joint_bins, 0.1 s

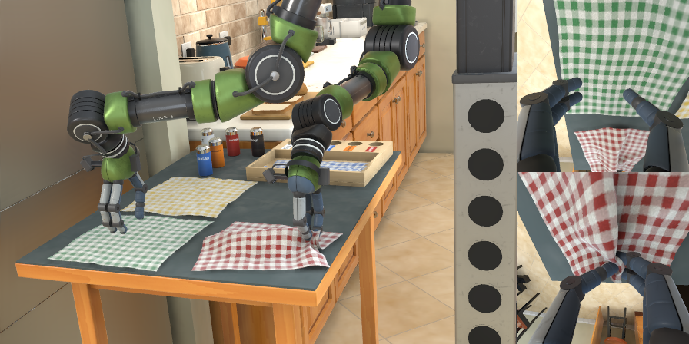R joints -75 5 78 18 -34 156, 192 280 32, 1 19 -98, -4 -98 -19, 0, tips 0 13 137, 12 21 145, -12 21 145. L joints 20 18 69 37 -102 71, 544 321 66, 0 1 -100, -4 -100 -1, 59, tips 0 38 146, 12 -37 146, -12 -37 146. Torso joints 807. Base. Camera -188 1393 525, 37 -88 -29, -93 -36 -9

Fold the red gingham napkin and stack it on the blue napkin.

129 124 130 143 136 113 0 128 128 128 128 128 128 128 128 128 129 119 140 128 125 129 119 128 128 128 128 128 128 128 128 128 128 128 128 128
